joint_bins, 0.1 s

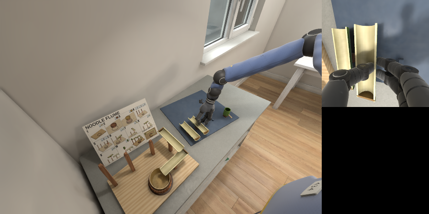R joints 97 60 -122 110 -50 6 -117, 659 -332 848, 0 32 -95, -25 -92 -31, 0, tips 0 -12 176, 15 9 178, -15 10 177. Torso joints 763. Base. Camera 279 275 1678, 59 -41 -69, -62 -78 -7

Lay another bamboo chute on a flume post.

130 128 128 129 126 129 129 0 128 128 128 128 128 128 128 128 128 127 128 128 128
